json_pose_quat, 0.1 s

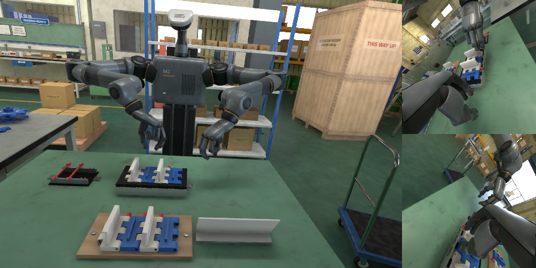R 552 -72 113, 23 0 -97, -1 100 0, 25, tips 17 26 123, 25 68 125, 6 68 125, -13 40 67. L 565 149 101, 0 0 -100, -58 81 0, 29, tips 17 -24 123, 26 -70 125, 6 -69 125, -13 -40 66. Base. Camera 1299 59 458, -93 6 -36, 4 100 8
{"right": {"position": [0.552, -0.072, 0.113], "rotation": [0.116, -0.005, 0.993, 0.002], "gripper": 0.025, "thumb": [0.017, 0.026, 0.123], "index": [0.025, 0.068, 0.125], "middle": [0.006, 0.068, 0.125], "ring": [-0.013, 0.040, 0.067]}, "left": {"position": [0.565, 0.149, 0.101], "rotation": [0.000, 0.306, -0.952, -0.002], "gripper": 0.029, "thumb": [0.017, -0.024, 0.123], "index": [0.026, -0.070, 0.125], "middle": [0.006, -0.069, 0.125], "ring": [-0.013, -0.040, 0.066]}, "base": [0.000, 0.000, 0.000]}

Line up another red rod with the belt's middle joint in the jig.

{"right": {"position": [0.564, -0.124, 0.121], "rotation": [0.089, -0.006, 0.996, 0.000], "gripper": 0.026, "thumb": [0.017, 0.027, 0.123], "index": [0.026, 0.067, 0.125], "ring": [-0.013, 0.040, 0.066]}, "left": {"position": [0.565, 0.149, 0.100], "rotation": [0.000, 0.306, -0.952, -0.003], "thumb": [0.017, -0.023, 0.124]}}
